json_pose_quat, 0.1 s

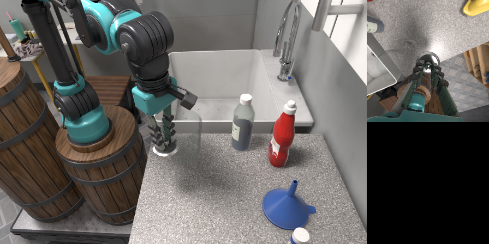R 613 -365 520, 0 1 -100, -62 -78 0, 19. Camera 724 -780 961, -11 73 -68, 99 8 -7
{"arm": {"position": [0.613, -0.365, 0.520], "rotation": [0.003, -0.944, 0.330, 0.003], "gripper": 0.019}}

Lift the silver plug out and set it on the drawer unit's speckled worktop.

{"arm": {"position": [0.606, -0.394, 0.476], "rotation": [0.001, -0.934, 0.358, 0.000], "gripper": 0.000}}
